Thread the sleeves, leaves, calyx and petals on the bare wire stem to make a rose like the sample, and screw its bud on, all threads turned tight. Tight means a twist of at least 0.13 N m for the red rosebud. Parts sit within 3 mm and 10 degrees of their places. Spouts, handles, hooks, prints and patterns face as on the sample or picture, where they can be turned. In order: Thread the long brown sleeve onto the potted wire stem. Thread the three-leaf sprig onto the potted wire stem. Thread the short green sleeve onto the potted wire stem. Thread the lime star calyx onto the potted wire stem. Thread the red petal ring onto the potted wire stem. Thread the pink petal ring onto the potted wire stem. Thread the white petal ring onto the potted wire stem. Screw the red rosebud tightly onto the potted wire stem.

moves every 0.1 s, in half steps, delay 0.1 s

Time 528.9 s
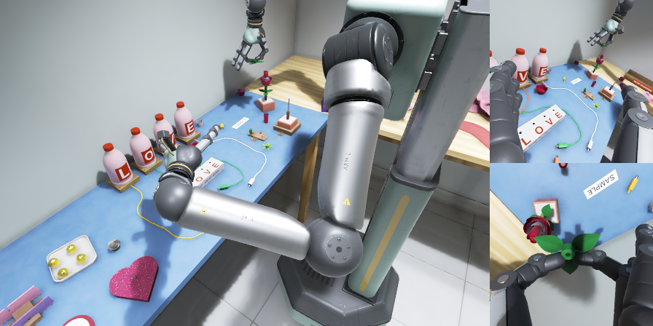C541 R506615551494600506410497456007t500484629i523583643m500508631r477583643e580522561 L457609409499506600596473502126t500576645i523426647m500426647r477426647e533606320

R572540432i500498501r500498501
R566552436502502500500
R566558436502504500500
R565556438502504500500e485518500
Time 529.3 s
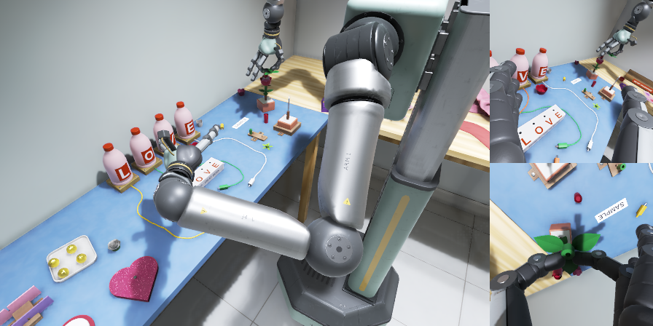C541 R521622536494599509409499458007t500484629i523583643m500508631r477583643e584525564 L457609409499506600596473502126t500576645i523426647m500426647r477426647e533606320

R565550438502502500500e481518499
R556538445e478518495
R542524461500502500500
R525512477
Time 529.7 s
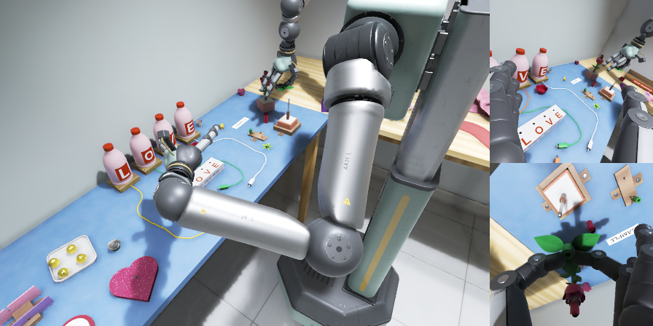C541 R534633523495599511408499460007t500484629i523582644m500508631r477582644e581529564 L457609409499506600596473502126t500576645i523426647m500426647r477426647e533606320

R512502491500500500500
hold
hold
hold
